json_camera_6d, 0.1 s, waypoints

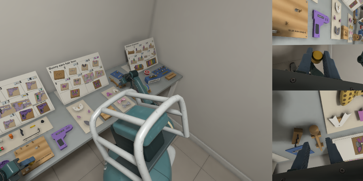R -125 -63 1273, -50 28 82, -72 40 -57, 36. L -484 324 658, 16 1 99, 73 -68 -12, 24. Base. Camera 894, 11 -74 -67
{"right": {"position": [-0.125, -0.063, 1.273], "rotation": [0.487, 0.873, -0.001, -0.715, 0.399, -0.574], "gripper": 0.036}, "left": {"position": [-0.484, 0.324, 0.658], "rotation": [-0.665, -0.738, 0.117, 0.729, -0.675, -0.116], "gripper": 0.024}, "base": [0.000, 0.000, 0.000]}

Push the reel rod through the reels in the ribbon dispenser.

{"right": {"position": [-0.124, -0.065, 1.275], "rotation": [0.486, 0.874, -0.015, -0.725, 0.393, -0.566], "gripper": 0.036}, "left": {"position": [-0.483, 0.323, 0.659], "rotation": [-0.663, -0.740, 0.112, 0.731, -0.673, -0.114], "gripper": 0.018}, "base": [0.000, 0.000, 0.000]}
